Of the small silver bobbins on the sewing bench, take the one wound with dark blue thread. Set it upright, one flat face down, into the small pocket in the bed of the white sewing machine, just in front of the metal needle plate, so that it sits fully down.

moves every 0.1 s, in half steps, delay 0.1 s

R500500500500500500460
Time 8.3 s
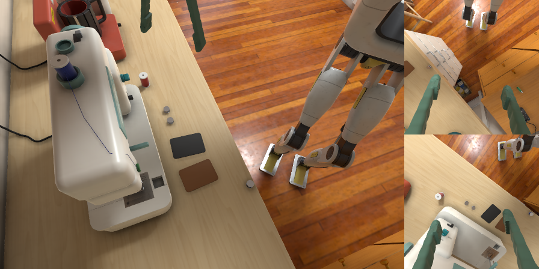C562 R487591360500600500590500457124e512478423 L605573287500600500590500457124e676476273

R502508488494498499460
R508520469484494499460
R514532450472490498460
R519538434464486497460
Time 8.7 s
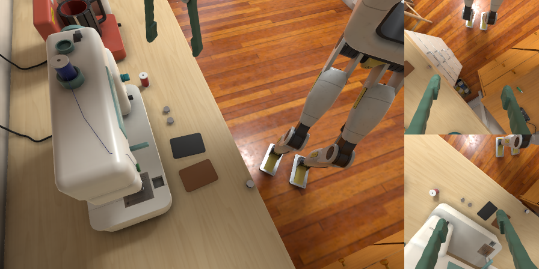C562 R488594354501599489592495461087e509484427 L605573287500600500590500457124e676476273

R525544423458484498460
R530548412451484498466
R533550407447486498500e470600549
R535546405445486499500e476594540
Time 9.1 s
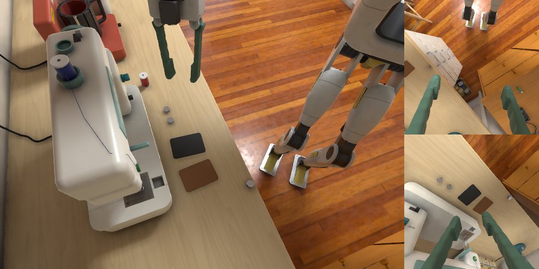C562 R493603339505592462595484474038e503498436 L605573288500600500590500457124e676476273

R540544404445488501500e476592520
R543542398446490504500e471592502
R545548399452494507500
R544552403459498512500
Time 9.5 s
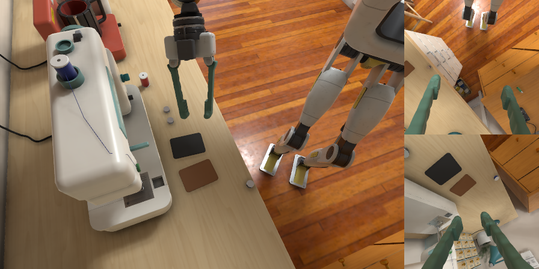C562 R502613318509572431597478489038e497518440 L605573288500600500590500457124e677476273

R548560412469504514500
R556570425481508515500
R553568439491516516500
R540558453498526520500
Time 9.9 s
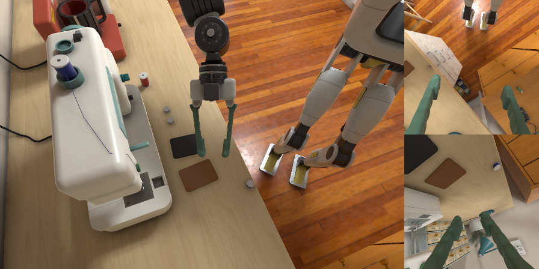C562 R514627299498558418598487488038e491554430 L605573288500600500590500457124e676476274

R532550463502534521500e515636444
R532542472511536518500
R535532478517534518500
R541522480517528516500e544622421
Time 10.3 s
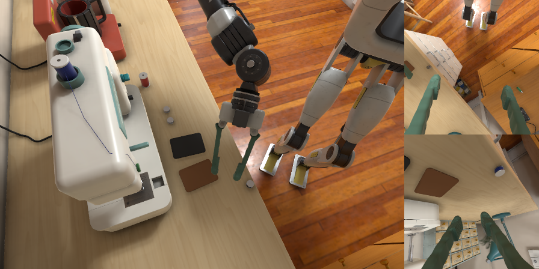C562 R521636292471561426594502465038e495581416 L605573288500600500590500457124e676476274

R545510476513516509500e558618442
R534500480508506502500e571614471
R509500494508506502500e583608492
R487506512508510502500e593602502
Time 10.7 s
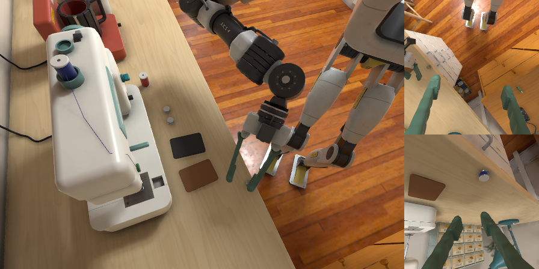C562 R527637288464564432591507459038e504599409 L605573287500600500590500457124e676476273

R490506510508510502500e597592493
R498500498507508504500e600584477
R505498493508508502500e605576466
R506504501508508500500e607568466
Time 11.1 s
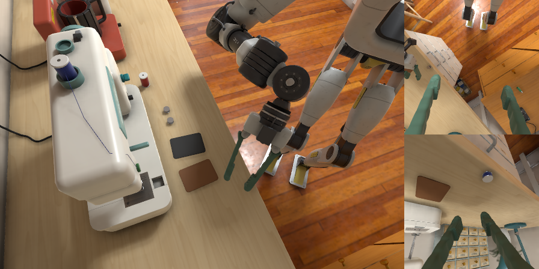C562 R526638289460567438588511455038e524619408 L605573288500600500590500457124e676476274

R505506505508508500500
R506504501508506502500
R507500497508506502500
R507500495508506502500
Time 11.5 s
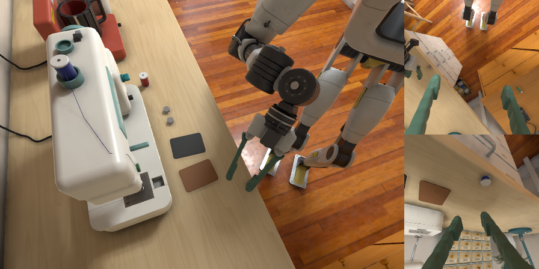C562 R527639290457570443586513451038e543630402 L605573288500600500590500457124e676476273

R511506496511506498500
R514512501516506491500e585526460
R521522506522506484500e601526455
R527528509520502482500e594516459
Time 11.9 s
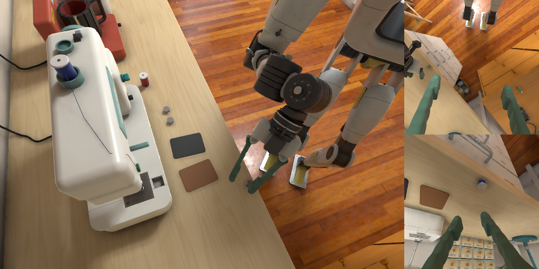C562 R530642290460579454585513449038e561636392 L605573288500600500590500457124e676476274

R534534513514498478500e599512473
R537538518509494477500e606508489
R533530519500492482500e593504506
R522516514494494491500e564500517
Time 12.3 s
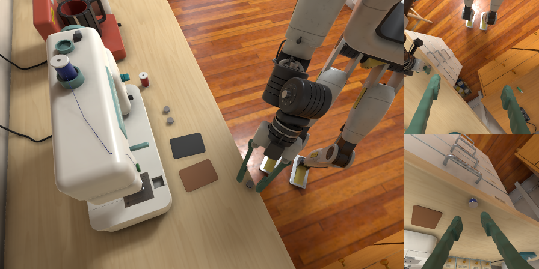C562 R538649293475587458589502454038e584637388 L605573287500600500590500457124e676476274

R509506508495498497500e528500514
hold
hold
hold
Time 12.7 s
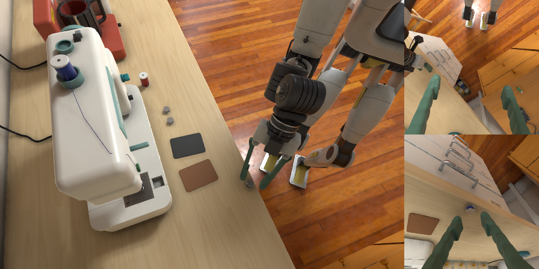C562 R539650294477587456589500454038e587637390 L605573287500600500590500457124e676476273

R500508498
R499516496
R497520493
R495520493
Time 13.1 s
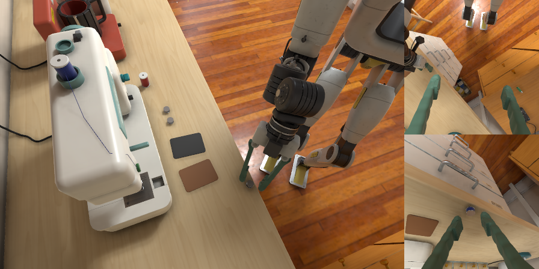C562 R539652293477587456589500454038e586637391 L605573288500600500590500457124e676476273

R497518495
R499514496
R499510496
R498508498
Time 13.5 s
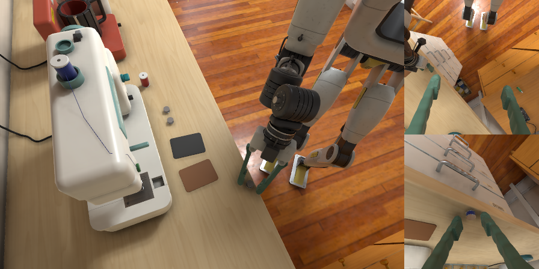C562 R538655292477587456589500454038e582638393 L605573288500600500590500457124e676476273

hold
hold
hold
R500500500500500500474
hold
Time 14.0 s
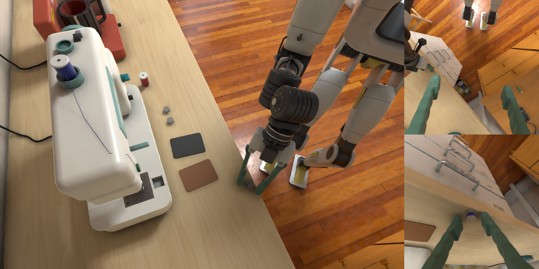C562 R538656292477587456589500454038e581638393 L605573288500600500590500457124e676476274

hold
hold
hold
hold
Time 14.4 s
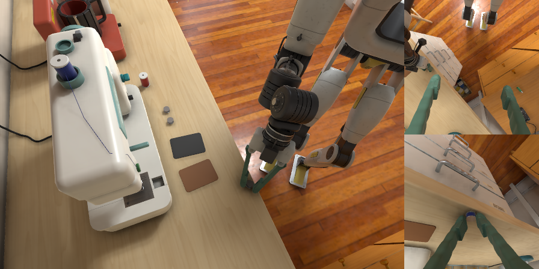C562 R538656292477587456589500454019e581638393 L605573288500600500590500457124e676476274

R500498500500500500492
hold
hold
hold
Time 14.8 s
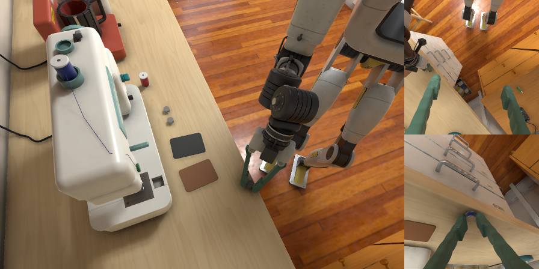C562 R538656292477587456589500454019e581638393 L605573288500600500590500457124e676476274

hold
Re488500510
Re480500516
Re476500518
Re476500516
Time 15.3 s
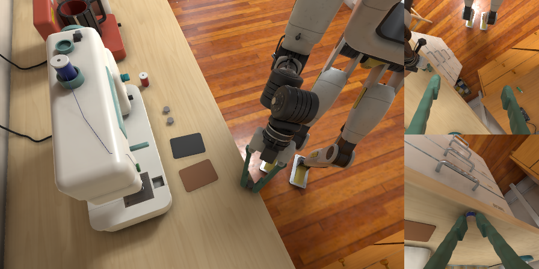C562 R538656292477587456589500454019e579638395 L605573288500600500590500457124e676476273

Re479500514
R494492499
R486480499
R476464497
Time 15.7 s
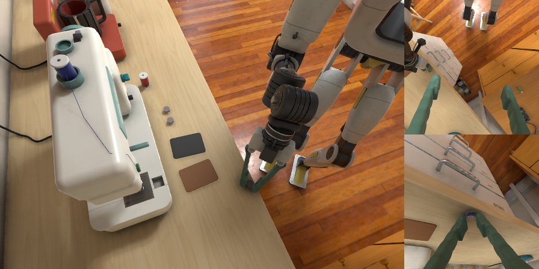C562 R537655292477587456589500454019e576638397 L605573288500600500590500457124e676476273

R470456498
R458446498e500496447
R449438498e490492439
R438434496e484488427
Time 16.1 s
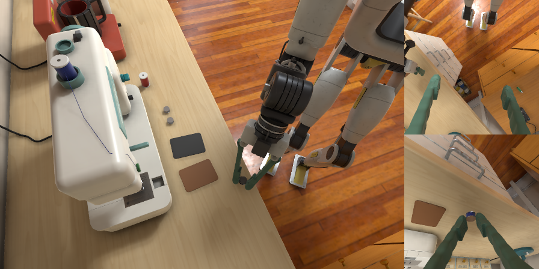C562 R529644291478587455589500455019e581637387 L605573288500600500590500457124e676476274

R429436496e465484428
R429450496502512500500e430488462
R435466497500524502500e411492495
R437480500500532502500
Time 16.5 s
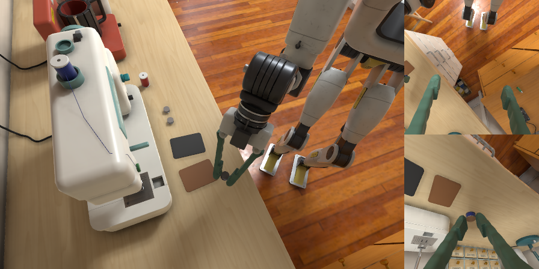C562 R514632291474587458585500447019e569634374 L605573287500600500590500457124e676476273

R441488500500534500500
R441492498500536500500
R440496496498536500500
R435500497498536500500
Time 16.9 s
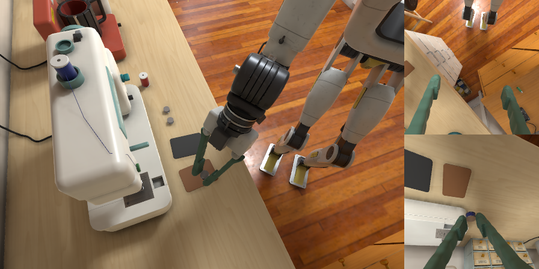C562 R503630291464587465571501429019e556632375 L605573288500600500590500457124e676476274

R433500499498536500500
R435500499500534500500
R439500498500532500500
R451502498500530500500
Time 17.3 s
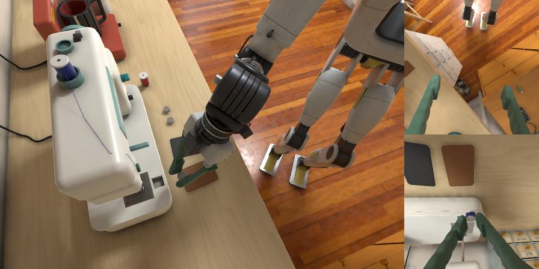C562 R487630290456587477547500412019e539625374 L605573288500600500590500457124e676476274

R463502501500526500500
R465506499500516500500
R460510498
R464514499
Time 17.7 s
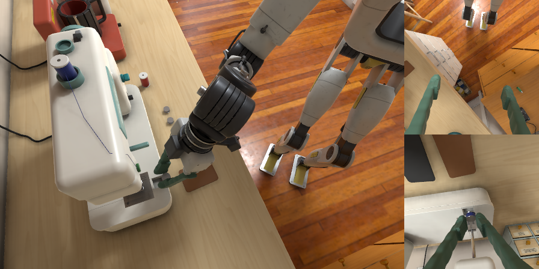C562 R479632290454587483536500407019e533621373 L605573288500600500590500457124e676476274

R474512499
R486508499
hold
hold
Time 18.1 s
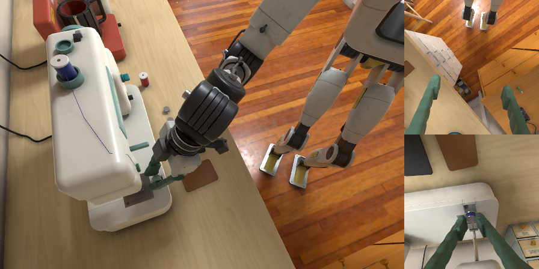C562 R475633290454587482536500407019e533621373 L605573288500600500590500457124e676476274

hold
R500508500
R500516500
R500518500
R500516500
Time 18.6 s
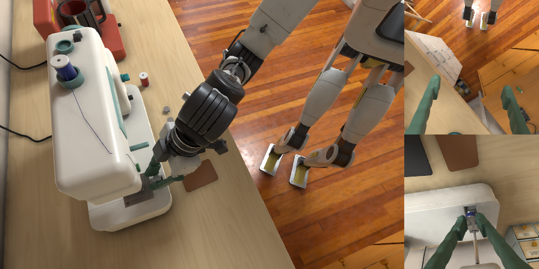C562 R475635290454587482536500407019e533622374 L605573288500600500590500457124e676476273

R500514500
R500512500
hold
hold
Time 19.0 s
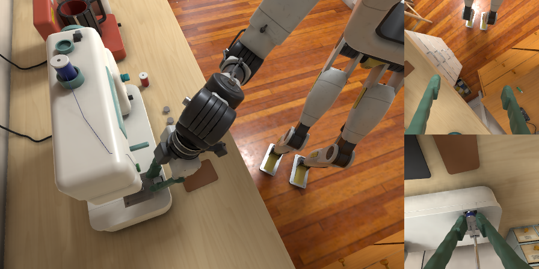C562 R475638290453587482536500407019e534622375 L605573288500600500590500457124e676476273

R500502498500500500514
hold
hold
hold
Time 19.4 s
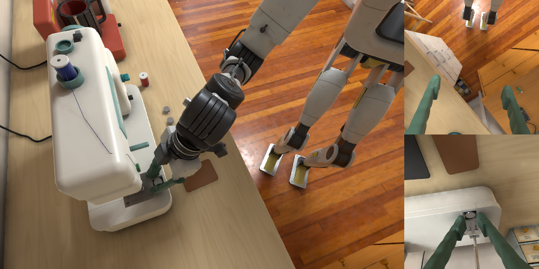C562 R475638289453587482536500407032e533622375 L605573288500600500590500457124e676476274

R497502504500500500508
R501492504
R507478505500500500531
R517462507499500504500
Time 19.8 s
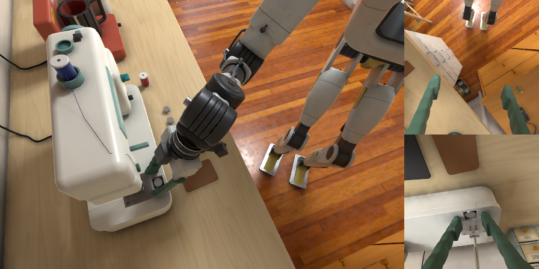C562 R475637290454587482536500407040e533622375 L605573288500600500590500457124e676476273

R527452509499500506500
R540444516496500511500
R547440518493502515500
R549446520495500515500
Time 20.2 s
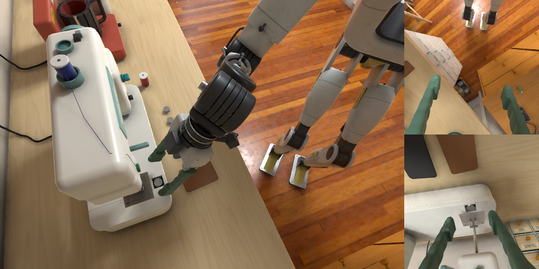C562 R482626293448583480536500407070e529621379 L605573287500600500590500457124e676476273

R544454517496500511500
R534464513496500509500
R525472509496500507500
R513484505
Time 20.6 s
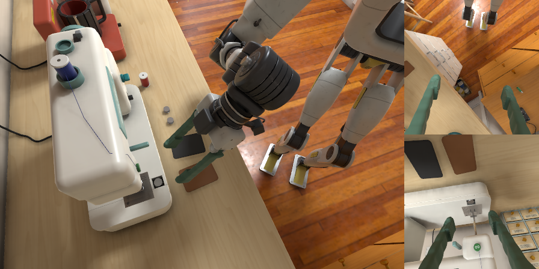C562 R491617296440577477536500407070e525619383 L605573288500600500590500457124e676476273

hold
hold
hold
hold
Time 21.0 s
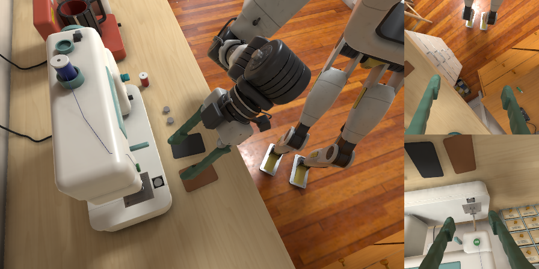C562 R492616296440576477536500407070e525619383 L605573288500600500590500457124e676476274

hold
hold
hold
hold
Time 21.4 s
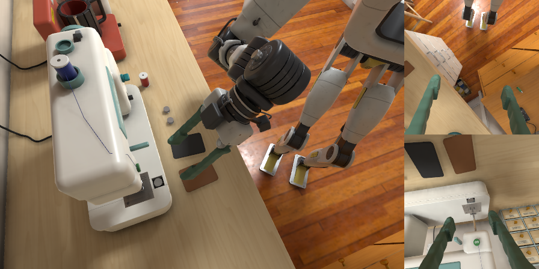C562 R492616296440577477536500407070e525619383 L605573288500600500590500457124e676476274

hold
hold
hold
hold
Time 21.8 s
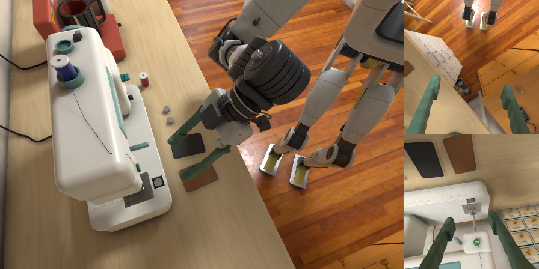C562 R492616296440577477536500407070e525619383 L605573288500600500590500457124e676476274

done
